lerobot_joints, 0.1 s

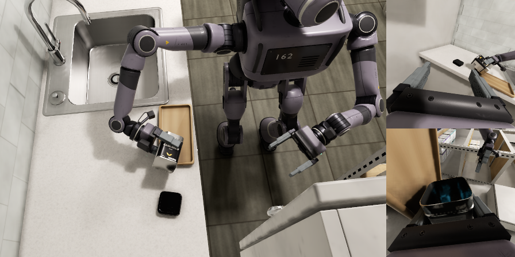R joints -25 116 -28 81 -143 -79 -63, 408 -468 70, 51 83 -24, -18 37 91, 78. L joints 55 9 -49 97 -125 39 2, 510 -126 165, 42 -90 -11, -90 -42 6, 94. Torso joints 335. Camera 799 -415 1063, -43 2 -90, 10 99 -2
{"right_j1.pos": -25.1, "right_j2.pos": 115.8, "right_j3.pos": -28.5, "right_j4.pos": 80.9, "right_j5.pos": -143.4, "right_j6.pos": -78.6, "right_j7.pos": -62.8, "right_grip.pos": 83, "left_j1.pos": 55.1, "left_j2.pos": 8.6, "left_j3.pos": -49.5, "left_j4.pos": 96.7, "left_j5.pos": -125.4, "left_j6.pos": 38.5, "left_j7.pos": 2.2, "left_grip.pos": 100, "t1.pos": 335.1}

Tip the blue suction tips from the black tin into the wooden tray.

{"right_j1.pos": -23.8, "right_j2.pos": 115.1, "right_j3.pos": -29.2, "right_j4.pos": 81.4, "right_j5.pos": -143.4, "right_j6.pos": -78.3, "right_j7.pos": -65.0, "right_grip.pos": 72, "left_j1.pos": 55.1, "left_j2.pos": 8.6, "left_j3.pos": -49.5, "left_j4.pos": 96.8, "left_j5.pos": -125.5, "left_j6.pos": 38.5, "left_j7.pos": 2.2, "left_grip.pos": 100, "t1.pos": 335.2}
